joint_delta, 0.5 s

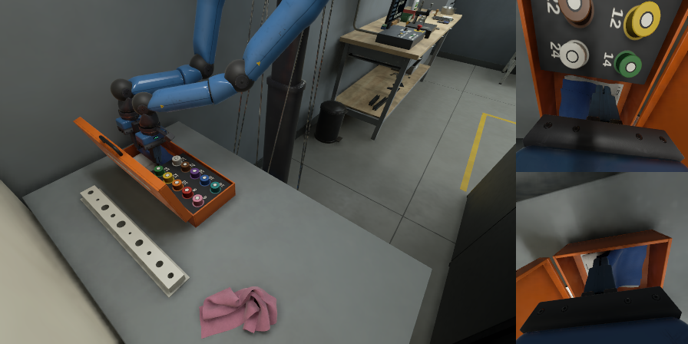R joints 8 8 87 3 -91 -99, 502 -267 74, 7 4 -100, -100 0 -7, 2. L joints -41 34 48 -2 -78 -48, 501 -145 71, 7 -2 -100, 100 0 7, 2. Torso joints 845. Base. Camera 827 596 701, -58 -44 -69, -64 77 4

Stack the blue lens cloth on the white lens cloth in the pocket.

R497515445503566500499 L505541379479600504498 B500500500
